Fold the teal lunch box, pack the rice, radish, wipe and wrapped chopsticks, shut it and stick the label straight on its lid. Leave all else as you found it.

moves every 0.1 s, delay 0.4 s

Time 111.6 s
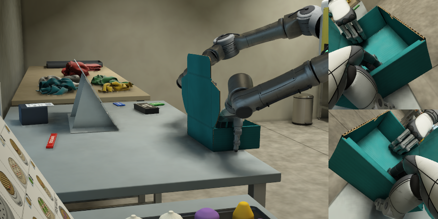C511 R532601673484599496527500404013t517538632i525567634m506567634r489566631e569526769 L554603615504600500527499404061t512488634i525410636m507411635r489410631e625522552

Rt499524490
Rt499524490
Rt499526489i499487496m500494499
Rt499526489
Rt499526489m500495499 Lm500500503
Rt499526489i498489496
Rt499526489m500497499
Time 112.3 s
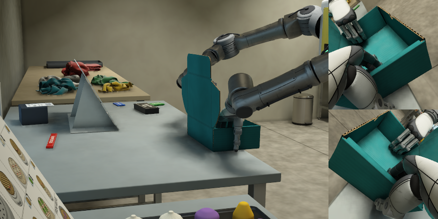C511 R532601673484599496527500404012t517538632i525566634m506567634r489566631e569526769 L554603615504600500527499404061t512488634i525410636m506411636r489410631e625522552

Rt499525489
Rt499525489
Rt499525489
Rt498525489 Lm499499503
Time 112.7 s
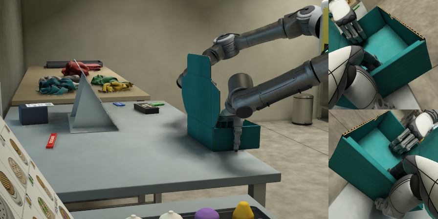C511 R532601673484599496527500404008t517539632i525564634m507565634r489565631e569526769 L554603615504600500527499404061t512488634i525410636m507411636r489410631e625522552

Rt498525489
Rt498525489
Rt498525489 Lm500499502
Rt498525489
Rt498525489
Rt498525489 Lm499499503
Rt498525489
Rt498525489
Rt497525489
Rt497525489
Rt497525489
Rt497525489
Rt497525489i499491497
Rt497525489i499489497m499496499 Lm500497504
Rt497524489i498488496m499495498r500498500
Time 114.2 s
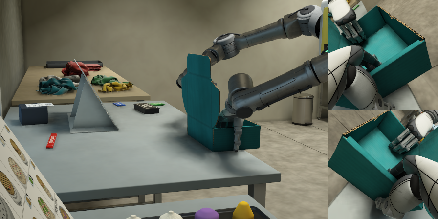C511 R532601674484599496527500404008t517540632i525564634m507564634r489564631e569526769 L554603615504600500527499404061t512488634i525410636m506410635r489410631e625522552

Rt496524490 Li500501500
R502500497499500504500t496524489i498488495m500493497 Lm501494504
R502501498497500510500t496524489r500497499
R503503498496500514500t496524489 Lm500492504
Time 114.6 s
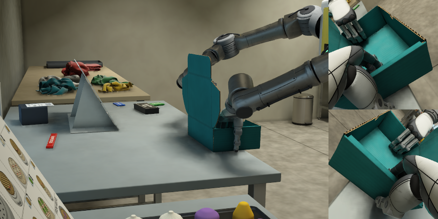C511 R532601673485599496527500404004t518543631i525563634m506564634r489564631e569526769 L554603615504600500527498404059t512488634i525410636m506413635r489410631e625522552

R504504498495500517500t496524489i498489496 Lm500492504
R503505499495500518500t496524489 Lm500492504
R503506499495500518500t495524489 Lm501491504
R503507499495500518500t495524489
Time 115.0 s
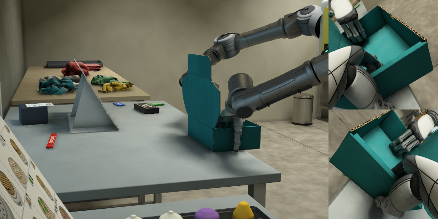C511 R532601673472596493527500404004t517542632i525562634m506563634r489563631e570525773 L554603615504600499527498404059t512488634i525411636m506413635r489410631e625522552

R504507498494500518500t495524489e507509508 Lm501490504
R504508498494499518500t495524489r500497499
R504508498495499517500t494523490 Lm500490504
R502509499497500515500t502524490i498488495 Lm500489504
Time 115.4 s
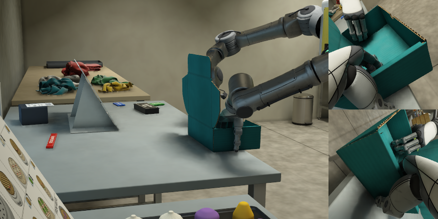C511 R533602673450586487527500404004t517543632i524562634m506563634r489563631e572523777 L554603615504600499527498404059t512488634i525411636m506413635r489410631e625522552

R500510500497499513500t502524490i499490496
Rt502519493i499494498m500498500 Lm501488504
R499511500497498509500t501514496i500496499m500499500r500500501
Rt500507498i499498499m500499500r500500501
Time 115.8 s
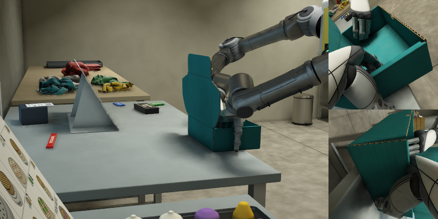C511 R533601673432571482526500403004t517539633i524560633m506560633r489561630e579534783 L554603615504600499528498404060t512488634i525411636m506412635r489410631e625522552

Rt500501500i500500499m500500499r500501500
R499511501t500500499m500501499 Lm500488504
Rt500502499m500500499r500500499
Rt500502499i500501500m500501500r500501500
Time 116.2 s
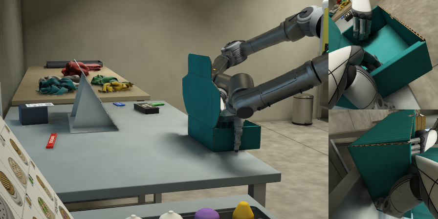C511 R533601672431570483525501403006t517538634i524560634m506560634r489561631e580536783 L554603614504600500528499404060t512488634i525411636m507411635r489410631e625522552

Ri500502501m500502501r500502500
Rt500501499 Lm501488504
Rt500502499
Rm500501500
Lm501487503
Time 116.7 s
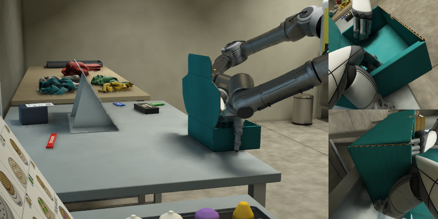C511 R533601672431570482526501403009t516535634i524560633m506561633r489562630e580536783 L554603614504600500528499404060t512488634i525411636m506411635r489410631e625522552

Rt501503499
hold
Ri500501500m500501500r500501500
R498508503498499505500t500502499m500502500r500502500e504506502
R497503502499499501500t501503499m500501500e496493500 L502512501m500491503r500501500
R496499501499498499500t500499499i500504500m500504500r500505500 L502509502t500497500i500501500m500498502
R495494501499499497500t500498500i500504501m500503501r500504501 L501504503497501498500t500492499i500504499m500501500r500504500
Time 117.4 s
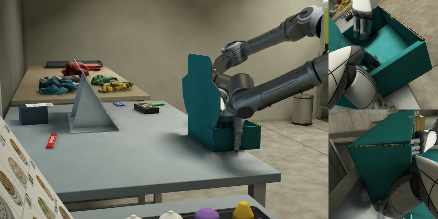C511 R533601672430569482526501403011t516535633i524562634m506563633r489564630e580536783 L554603614504600500528499404060t512488634i525411636m507410635r489410631e625522552

R496493501500499498500i500504501m500503501 L500501503496501501500t501485498i500508499m500503500
R500495500500499499500t499496502i501504502m500502502r500501501 L500498502496501506500t501479497i499512499m500506500r500506500
Rt499498501i501502501 L501497499495500511500t501481497i499513499m500507500
R502498499499500501500t500504500i500498500m500499500r500499500 L501496498495500514500t500486497i499510498m500508499r500508500
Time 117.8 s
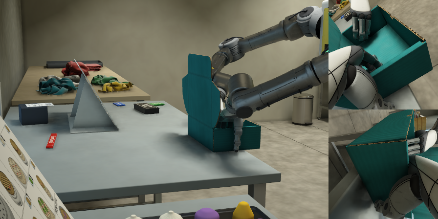C511 R532601673435574483526500404015t516535632i524565634m506567634r489568630e576529782 L554603615505600499527498404055t513485634i525413635m507413634r489412631e625522552

Rt500501501i500499500m500499500 L500496498496500515500t498511502i501497501m500502501r500504500
Rt500502500i500498500r500497500 L500497497497500516500t498513503i501496501m500499501r500501500
Rt500505498i500497499m500498499r500494500 L500498497496501516500t498510502i501498501m500501501r500501500
Rt500501500i500499500m500499500r500499500 L501499497496501515500t500500501i500500501m499500500r500505500
